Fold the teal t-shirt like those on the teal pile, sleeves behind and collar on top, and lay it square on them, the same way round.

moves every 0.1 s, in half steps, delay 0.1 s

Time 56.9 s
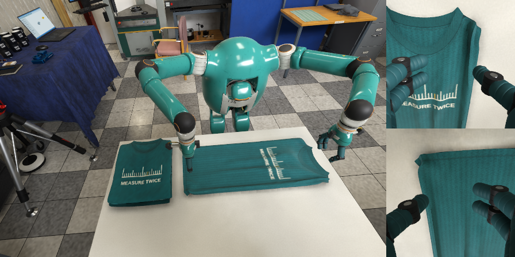C546 R486664363500600500494500600050t500466645i512533647m488533647e447592425 L631664370500600500506500400051t500535645i512466646m488466647e669606433

R523504516500516502500m500504500 L474504494500516500500
R530508522500520500500 L467508491500520500500
R534510525500522500500 L463510491500522500500
R538510529500524500500 L461510491500526500500
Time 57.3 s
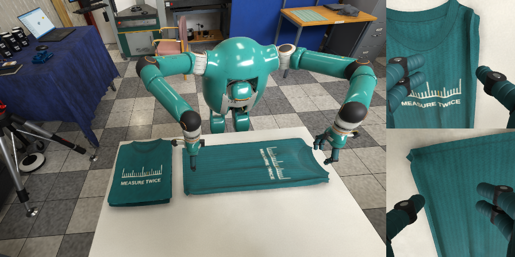C546 R492666366500600500506500600059t500461645i512538647m488538647e448589424 L625665368500600500494500400058t500538645i512463646m488463647e666607431

R542510531500526500500 L457510491500528500500
R546512532500530500500 L453512490500530500500
R548512534500532500500 L451514488500530500500
R550512534500532500500 L449514488500532502500
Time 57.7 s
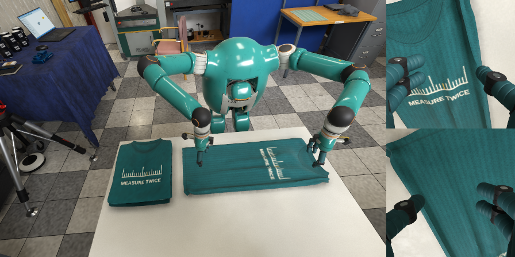C546 R502668374500600500530500595059t500461645i512538647m488538647e451588423 L614668366501600500470501405058t500538645i512463646m488463647e659610425

R551514536500534500500 L447514488500534502500
R553514538500534500500e527488486 L445514488498534500500
R555514540500536498500e529484488 L443514488498536500500
R555514540500536498500 L443514488500536500500
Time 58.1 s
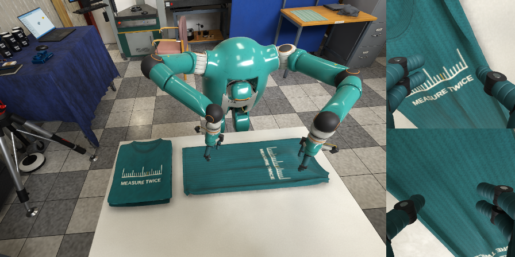C546 R512671381499600500550501587059t500461645i512538647m488538647e455586421 L604671363500600500449500414058t500538645i512463646m488463647e653612421

R555516540500536500500 L443516488500536500500
R557516540500538500500 L443516488500536500500
R557514540500538500500 L443516488500536500500
R555514540502536500500 L443516488500536500500
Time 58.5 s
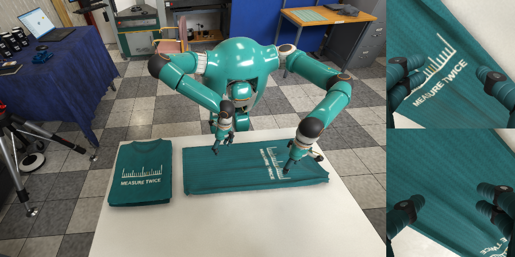C546 R526675391499600499575501567059t500461645i512538647m488538647e465583417 L590675360500600500425500433058t500538645i512463646m488463647e640615415

R555514538502536498500 L443516488500536502500
R553514538500536498500 L445514488500534502500
R553514538500534500500 L447512488498534500500
R549514536500532500500 L449512488498532500500
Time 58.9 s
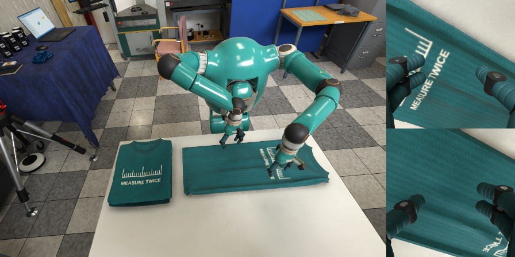C546 R538678399499600500589501545059t500461645i512538647m488538647e476582413 L578678358500600500410500455058t500538645i512463646m488463647e628617412

R548512534500532498500e555492492 L449514490500532500500
R544512531500530498500 L453514490500530500500
R544510531500528500500 L457512491500528500500
R542512533502524500500e574466508 L461510491500524500500
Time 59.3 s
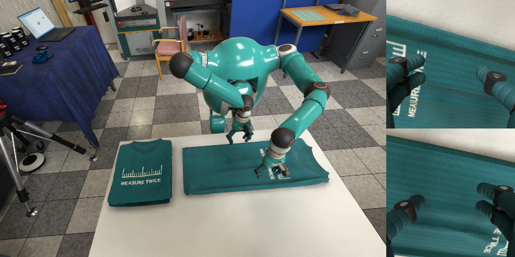C546 R547681405500600500597500526059t500461645i512538647m488538647e484581412 L568681356500600500403500474058t500538645i512463646m488463647e619619411

R536510529502522500500e609422538 L463508491498522500500
R531506520500520500500e614422551 L469506492498520502500
R525506516498518500500e585454541 L474510496500518500500
R514502507e544478523 L484502495
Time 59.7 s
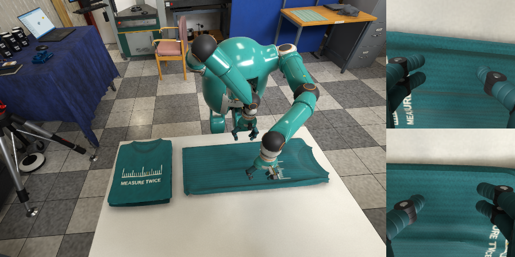C546 R555683411500600500600500508059t500461645i512538647m488538647e509567420 L560683354500600500400500492058t500538645i512463646m488463647e607620411

R502502502500504500500e514494507
hold
hold
R500514498 L500514502
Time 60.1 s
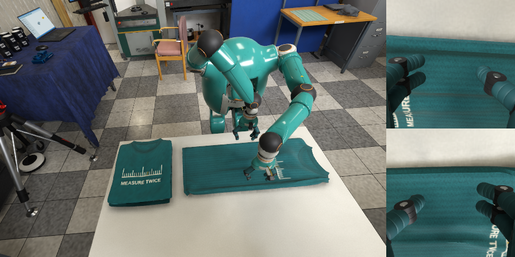C546 R556683412500600500600500506059t500461645i512538647m488538647e510566420 L559683354500600500400500493058t500538645i512463646m488463647e606620411

R500530498e521516494 L500530506
R500540496e532516496 L499542508
R500542496e534518497 L499542508500500502500
R500542498e531522494 L499542510
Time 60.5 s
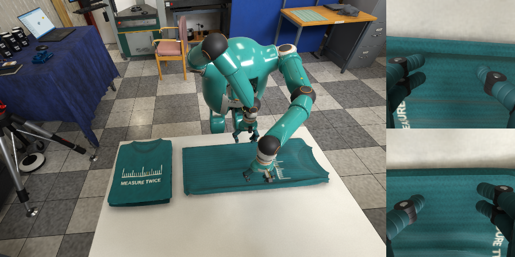C546 R556691411500600500600500506059t500461645i512538647m488538647e516570419 L559691355500600500400500493058t500538645i512463646m488463647e607625411

R500538498e528520496 L499536508
R500528498e520514498 L500528504
R500516498e514510499 L498516500
R500514500e510508499 L500514500
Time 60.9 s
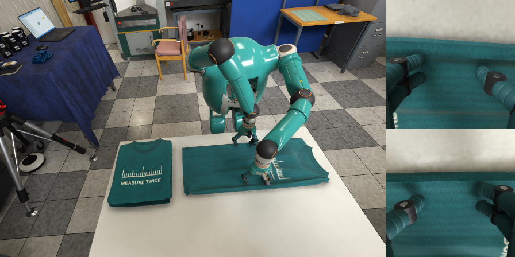C546 R556697410500600500600501506059t500461645i512538647m488538647e521574418 L559697356500600500400500493058t500538645i512463646m488463647e607628411

R500512500e512506501 L500514500
R500506500
hold
hold
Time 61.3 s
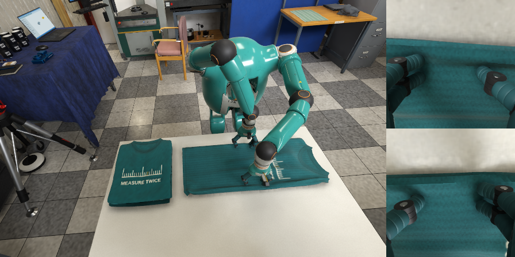C546 R556698410500600500600500506059t500461645i512538647m488538647e522574419 L559698356500600500400500493058t500538645i512463646m488463647e607629411

Lt500501500i500499500
R500502500
Rt500504500i500496500m500496500 Lt500496500i500504500m500504500
R500504500t500505500i500495500m500495500 L502504500t500495500i500505500m500505500
Rt500505500i500495500m500495500 Lt500495500m500505500
R498504500t500505500i500495500m500495500 L500504500t500495500i500505500m500505500
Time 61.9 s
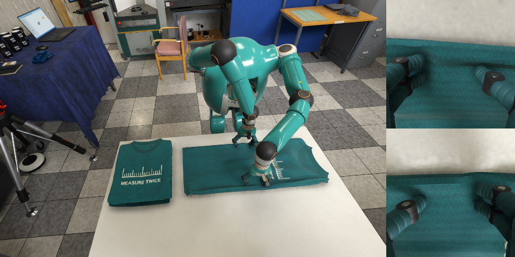C546 R556699410500600500600500506052t500465645i512535647m488534647e523575419 L559698356500600500400500493052t500535645i512466646m488466647e607629411

Rt500505500i500495500m500495500 Lt500495500i500505500m500505500
Rt500505500i500495500m500495500 Lt500495500m500505500
Rt500505500i500495500m500495500 Lt500495500i500505500m500505500
Rt500505500i500495500m500495500 Lt500495500m500505500
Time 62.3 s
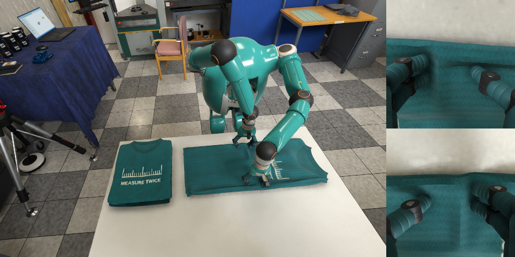C546 R556699410500600499600500506044t500470645i512531647m488531647e523575419 L559698356500600500400500493044t500531646i512469646m488469647e607629412

Rt500505500i500495500m500495500 Lt500495500i500505500m500505500
Rt500505500i500495500m500495500 Lt500495500m500505500
Rt500505500i500495500m500495500 Lt500495500i500504500m500505500
Rt500505500i500495500m500495500 Lt500495500i500504500m500505500
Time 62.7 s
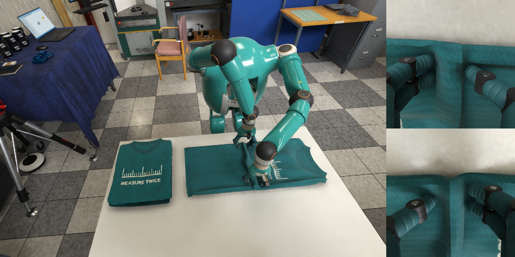C546 R556699410500600500600500506032t500476645i512525646m488525646e523575418 L559698356500600500400500493033t500524646i512474646m488475646e607629411

Rt500505500i500495500m500495500 Lt500495500i500504500m500505500
Rt500505500i500495500m500495500 Lt500495500i500504500m500505500
Rt500505500i500495500m500496500 Lt500495500i500504500m500505500
Rt500505500i500496500m500496500 Lt500495500i500504500m500505500
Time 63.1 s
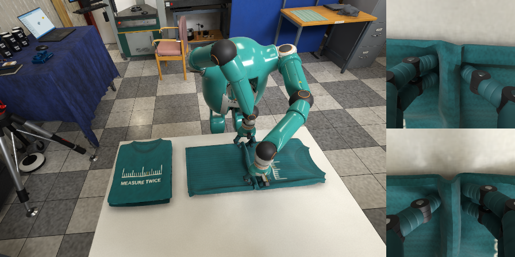C546 R556699410500600500600500506022t500481646i512521646m488520646e523575419 L559698356500600500400500493024t500520646i512478646m488479646e607629411

Rt500505500i500496500m500496500 Lt500494500i500504501m500505500
Rt500505500i500496500m500496500 Lt500494499i500504500m500505500
Rt500505500i500496500m500496500 Lt500494499i500505500m500505500
Rt500506500i500496500m500496500 Lt500494500i500506500m500506500
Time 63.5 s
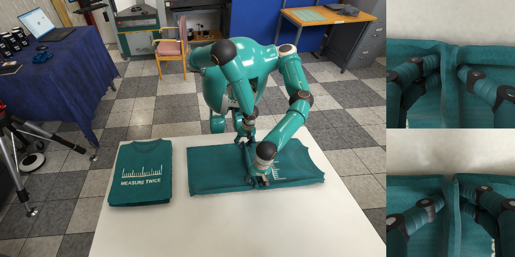C546 R556699410500600499600500506013t500486646i512517646m488517646e523575419 L559698356500600500400500493016t500515646i512481647m488483647e607629411

Rt500506499i500495500m500496500 Lt500495500m500506500
Rt500506499m500495500 Li500506500m500506500
Rt500506499i500495500m500495500 Lt500499499i500507499m500507499
Rt500501500i500494500m500495500 Li500507499m500503499
Rt500501499m500497499 Li500507499
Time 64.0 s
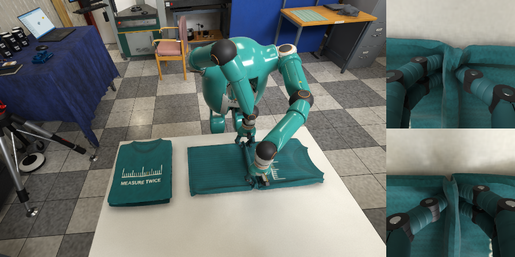C546 R556698410500600499600500506007t500489647i512513647m488514647e523575419 L559698356500600500400500493011t500514647i512486647m488486648e607629411

Rt500510496i500494497m500494497 Li500507499
Rt500522489i500485493m500485493 Lt500493497i500506498m500506498
Rt500531481i500478488m500477489 Lt500481491i500514494m500515494
Rt500533479i500475487m500476488 Lt500471484i500522489m500523489
Ri500476488 Lt500471482i500523488m500523488
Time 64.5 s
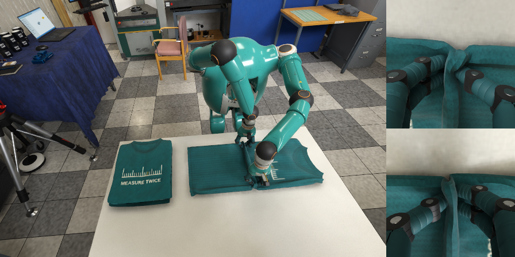C546 R556699410500600500600500506004t500491646i512512646m488512646e523575419 L559698356500600500400500493003t500510645i512490646m488490646e607629411

hold
Lm500521489
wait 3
E500493
E500470
E500438
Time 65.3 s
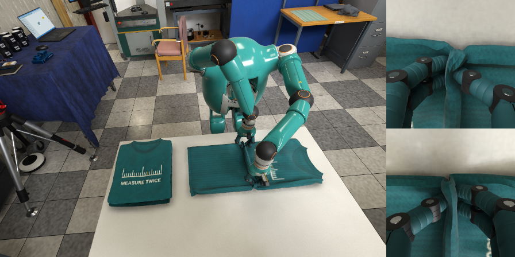C546 R556699410500600499600500506003t500491646i512512646m488512646e523575419 L559698356500600500400500493001t500509644i512491646m488491645e607629411

E500407
E500390
E500391
E500412
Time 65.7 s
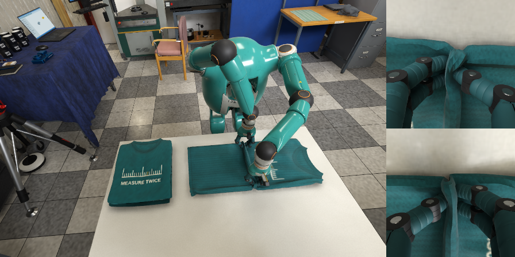C546 R556699410500600499600500506003t500491646i512512646m488512646e523575419 L559698356500600500400500493001t500509644i512491646m488491645e607629411

E500446
hold
hold
hold
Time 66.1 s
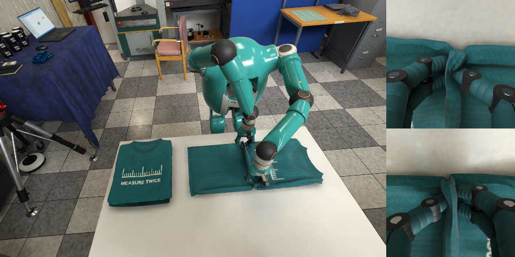C546 R556699410500600499600500506003t500491646i512512646m488512646e523575419 L559698356500600500400500493001t500509644i512491646m488491645e607629411

hold
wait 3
R500496500 L500496498
R500486500 L500488498
R500476500 L502478498
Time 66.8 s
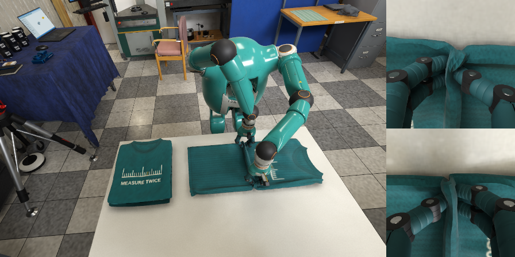C546 R556697410500600500600500506003t500491646i512512646m488512646e522574419 L559697356500600500400500493001t500509644i512491646m488491645e607628411

R500470502 L502470498
R500462502 L498462500
R502456500 L498456500
R500452498 L500452500
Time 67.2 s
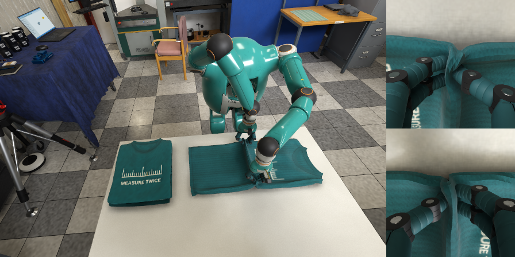C546 R556691411500600499600500506003t500491646i512512646m488512646e519570420 L559690356500600500400500493001t500509644i512491646m488491645e608625411

R500448500 L500448500
R500444500 L500444500
R500442500 L500442498
R500442498 L500442500
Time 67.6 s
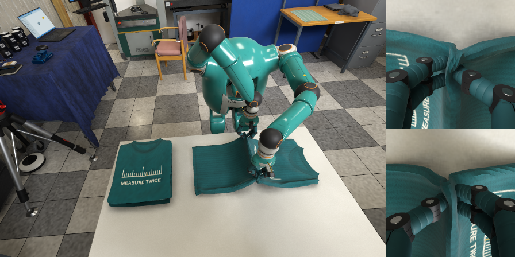C546 R556677411500600499600500506003t500491646i512512646m488512646e510562424 L559677356500600500400500493001t500509644i512491646m488491645e610617410

R500442498 L500442500
R502444500 L502446500
R500452500 L500452500
R500472500 L500472500
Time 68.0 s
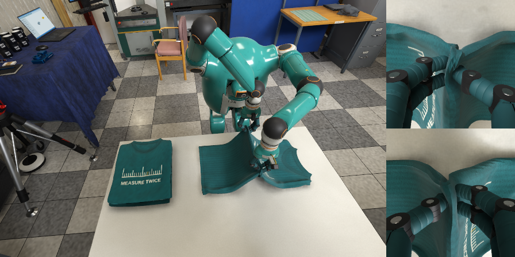C546 R556665411500600500600500506003t500491646i512512646m488512646e504556428 L559665356500600500400500493001t500509644i512491646m488491646e609611411

hold
hold
Rt500531480
hold
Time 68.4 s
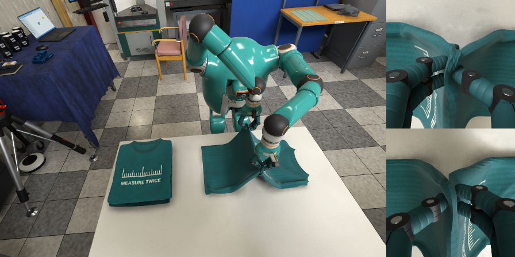C546 R556664411500600500600500506003t500491646i512512646m488512646e504556428 L559664356500600500400500493001t500509644i512491646m488490646e609610411

Lt500474484
R500500500
hold
L500500500
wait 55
R500476500 L500476500
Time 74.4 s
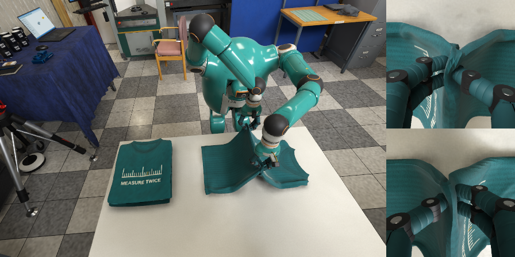C546 R556664411500600500600500506003t500491646i512512646m488512646e504556428 L559664356500600500400500493001t500508644i512491646m488490646e609610411

R500452502 L500454500
R500442502 L500442502
R500446502 L502446504500500498500
R502446502 L502444502
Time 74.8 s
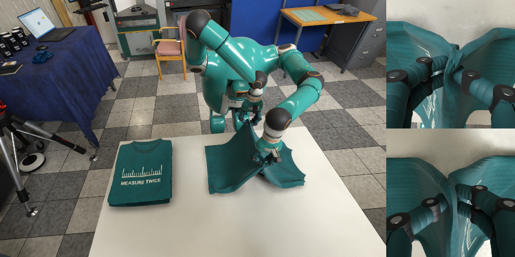C546 R556655411500600500600500506003t500491646i512512646m488512646e499552432 L559655356500600500400500493001t500508644i512491646m488490646e608605411

R502446502 L502446500
R500444502 L500444502
R500444502 L500444502
R502444502 L500444502
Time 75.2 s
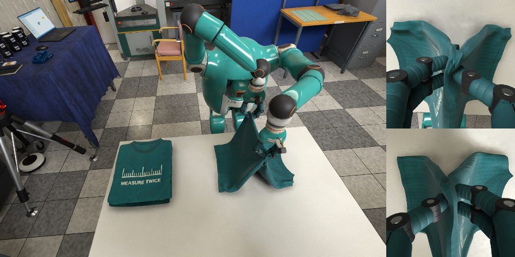C546 R556642412500600500600500507003t500491646i512512646m488512646e495549437 L559642357500600500400500493001t500508644i512491646m488490646e606598413

R502446502e478498504 L502446502
R502446504500498500500e472504498 L504448504500498500500
R502448506e480500502 L507448509
R503448508500498500500e489492513 L509446509500498500500
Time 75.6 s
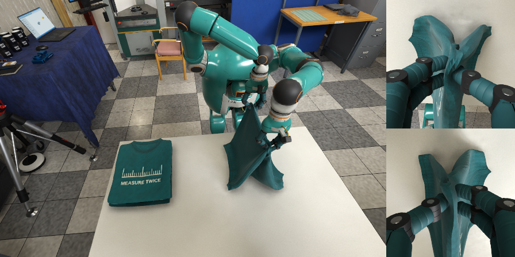C546 R556632412500600500600500507003t500492646i512512646m488512646e491548437 L560632357500600500400500493001t500508644i512491646m488490646e604594414

R503446510500496500500e493488515 L509444511500496500500
R503448510e489496507 L507448511
R503448508500496500500e488502499 L507448509500496500500
R500460506500494502500e490504495 L509460509500494498500
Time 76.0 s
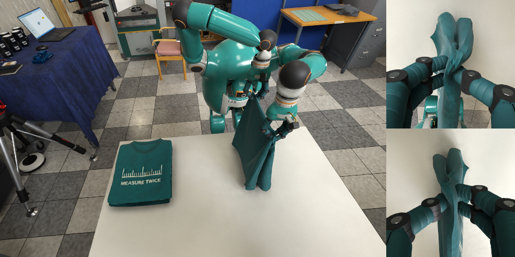C546 R557619415500600500600500510003t500492646i512512646m488512646e488547439 L562619360500600500400500491001t500508644i512491646m488490646e602586417

R496466506500492500500e488504495 L511464509500492500500
R495470508502492500500e485510491 L515472509500492500500
R496474506500492500500e490508493 L514476507500492500500
R498484504500494500500 L508482505500494500500
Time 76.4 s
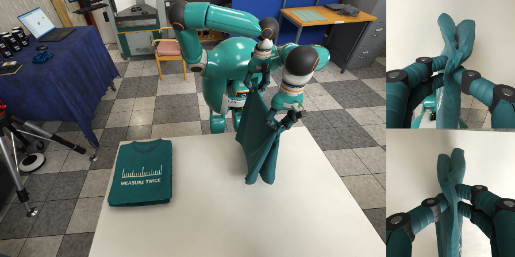C546 R556612416500600500599500515003t500492646i512512646m488512646e485548438 L564612361500600500401500486001t500508644i512491646m488490646e603583418

hold
R500500500
hold
hold
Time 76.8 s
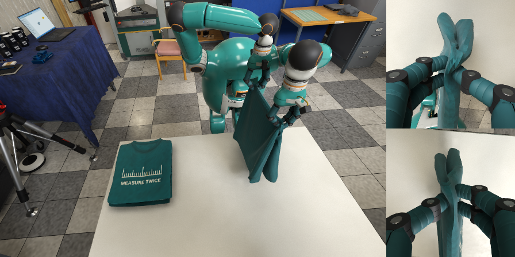C546 R556610417500600500599500517003t500492646i512512646m488512646e485549438 L565610362500600500401500483001t500508644i512491646m488490646e604582418

hold
hold
hold
hold
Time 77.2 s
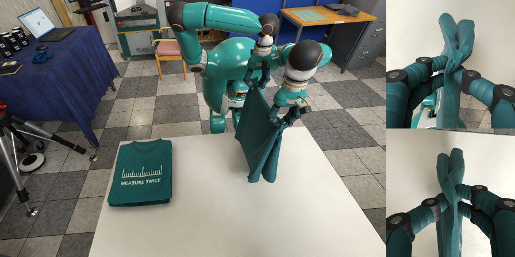C546 R556610417500600500599500517003t500492646i512512646m488512646e485549438 L565610362500600500401500483001t500508644i512491646m488490646e604582418

hold
hold
hold
hold
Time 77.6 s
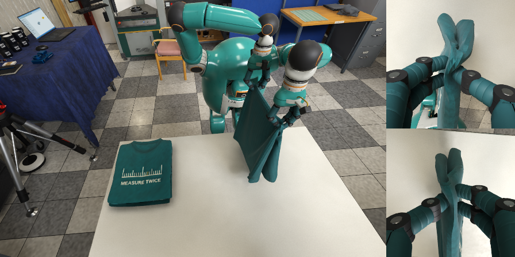C546 R556610417500600500599500517003t500492646i512512646m488512646e485549438 L565610362500600500401500483001t500508644i512491646m488490646e604582418

hold
hold
hold
hold
hold
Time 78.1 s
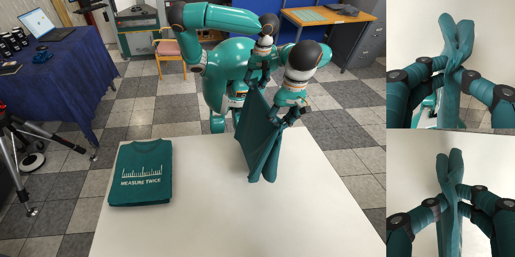C546 R556610417500600500599500517003t500492646i512512646m488512646e485549438 L565610362500600500401500483001t500508644i512491646m488490646e604582418

hold
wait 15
R490494501500490500500e487510491 L510494507500490500500
R480490502500478500500e475518484 L521490512500478500500e534482505
R478488500500474500500e473516486 L527488512500474500500e539474509
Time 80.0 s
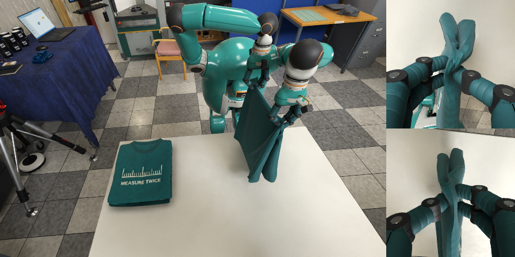C546 R554609417500600500597500525003t500492646i512512646m488512646e482551436 L567609363500600500403500476001t500508644i512491646m488490646e607581419

R478488498500474500500e476510496 L525486514500474500500e537476511
R478490498500474500500e482502505 L525488516500474500500e535478511
R478490498500474500500e482502505 L525490518500474500500e535478513
R480486496500472500500 L523484518500474500500
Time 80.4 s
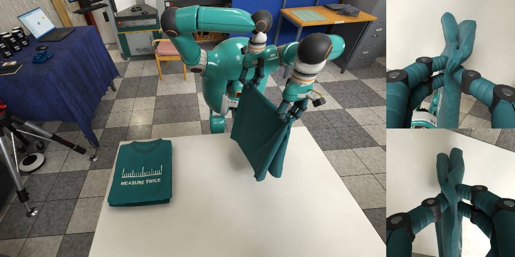C546 R549607416500600500590500543002t500492645i512512646m488512646e477552437 L573607367500600500410500457001t500508644i512491646m488490646e616575421

R478488494500474502500 L523488520500474500500
R479488492500474502500 L523488520500474500500
R481488492500474500500 L523486520500474500500
R483488493500474500500 L520488522500474500500e527478516
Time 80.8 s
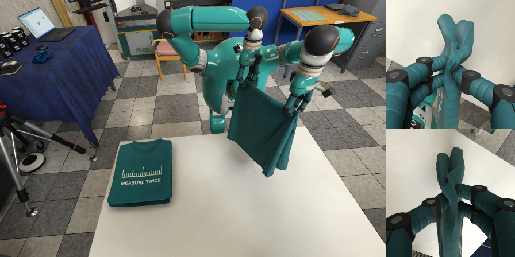C546 R545605415500600500581500558002t500492645i512512646m488512646e474553436 L577605370500600500419500442000t500508644i512491646m488490646e621573423

R483490491500474500500 L520488524500474500500e527474520
R483490489500472500500 L520490526500472500500e529478520
R481494487500472500500 L518494527502470500500
R481492487500472500500 L516490527500472500500
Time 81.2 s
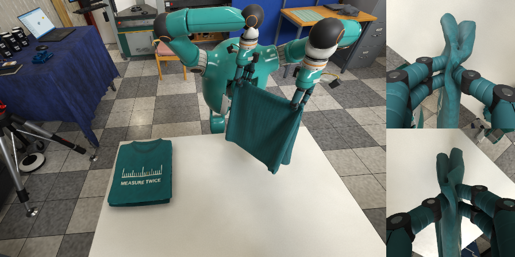C546 R541602413500600500566500575002t500492645i512512646m488512646e470556435 L582602376500600500434500425000t500508644i512491646m488490646e630568428

R483494487500472500500 L516494527500472500500
R485494485500470500500 L516494529500472500500
R485496483500470500500 L514494531500470500500
R487494483500472500500 L514494531500470500500
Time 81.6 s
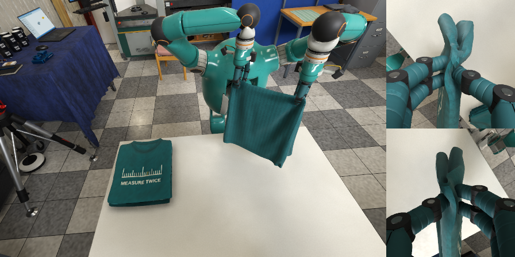C546 R537601410500600500550500587002t500492645i512512646m488512646e469558434 L585601382500600500450500414000t500508644i512491646m488490646e635566431

R489494483500472500500 L512494531500472500500
R489494483498472500500e498502498 L510494533500472500500
R489494481498472500500 L508492533500472500500
R491494481500472500500 L505492535502472500500
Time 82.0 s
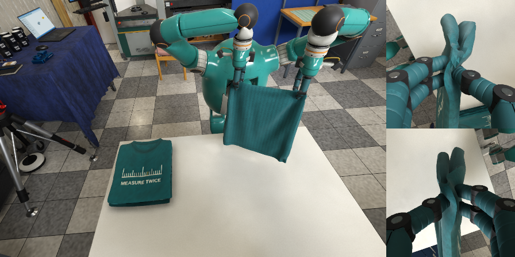C546 R535600406500600500530500595002t500492645i512512646m488511646e467560432 L587600389500600499470499405000t500508644i512491646m488490646e640564435

R493496481500470500500 L505494535502470500500
R496494480500470500500 L506494533500470500500
R498494480500472500500 L503494534500472500500
R500494480500472500500 L501494534500472500500
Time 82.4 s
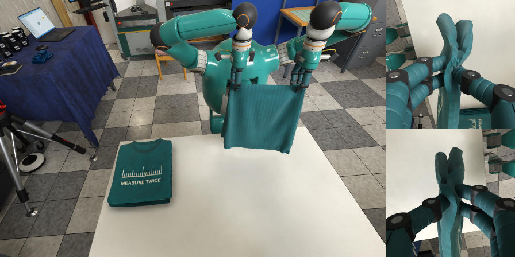C546 R534599402500600500509500600002t500493645i512512646m488511646e468561430 L588599396500600500491500400000t500508644i512491646m488490646e644562439

R499494482498474500500 L500494532500474500500
R501496488498484500500 L498496520500484500500
R500500496500494500500
L500500500
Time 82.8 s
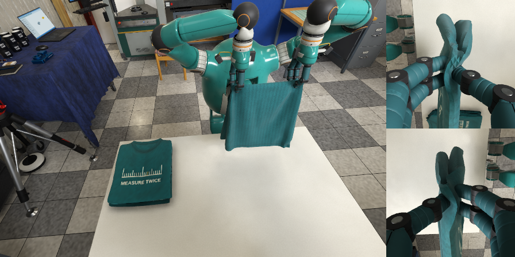C546 R534598398500600500493500600001t500493645i512512646m488511646e469563428 L588598402500600499506499400000t500508644i512491646m488490646e647560443

hold
hold
hold
hold
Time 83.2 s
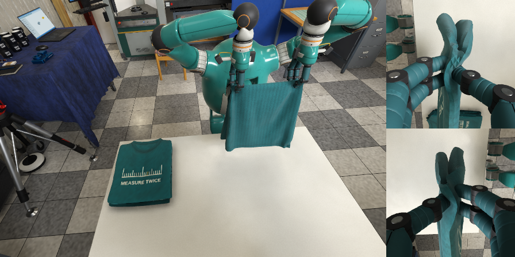C546 R533598398500600500493500600001t500493645i512512646m488511646e469563428 L588598402500600500506500400000t500508644i512491646m488490646e647560443

hold
hold
hold
hold
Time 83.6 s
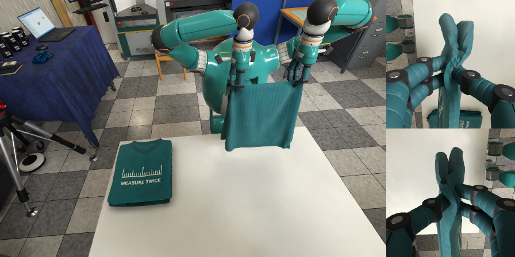C546 R533598398500600500493500600001t500493645i512512646m488511646e469563428 L588598402500600500506500400000t500508644i512491646m488490646e647560443

hold
hold
hold
hold
